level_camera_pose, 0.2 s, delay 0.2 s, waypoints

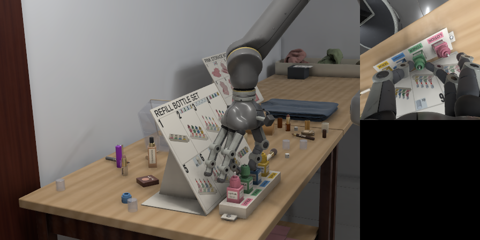R 155 440 1288, 0 100 0, -85 0 -53, 27, tips 0 -27 176, 30 97 176, 0 24 178, -30 95 176. Base. Camera 543, -1 24 97, 100 3 0
R539610572500600500415500447027t500500500i500500500m500500500r500500500 B500500500

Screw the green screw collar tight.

R539607572500600500424500435038t500495500i500524483m500506500r500526483
